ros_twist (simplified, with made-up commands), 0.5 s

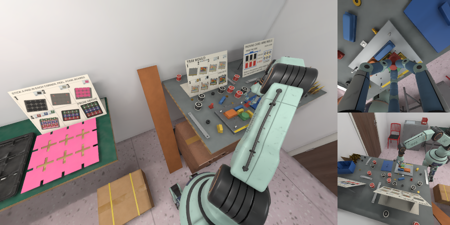R 299 -576 942, -1 1 -100, -95 -30 1, 13, tips 0 -14 146, 11 7 145, -14 9 146. Base. Head -25 52. Camera 40 178 1521, 56 -26 -79, -42 -91 0

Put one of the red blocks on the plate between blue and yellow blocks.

twist: {linear: {x: -0.006, y: -0.010, z: -0.030}, angular: {x: -0.01, y: -0.01, z: -0.05}}
gripper: {position: 0.000}
thumb: {thumb_x: 0.000, thumb_y: 0.000, thumb_z: 0.000}
index: {index_x: 0.002, index_y: 0.001, index_z: 0.003}
middle: {middle_x: 0.002, middle_y: 0.000, middle_z: 0.000}
cmd_vel: {linear: {x: 0.000, y: 0.000}, angular: {z: 0.000}}
head: {pan: 0.00, tilt: 0.00}
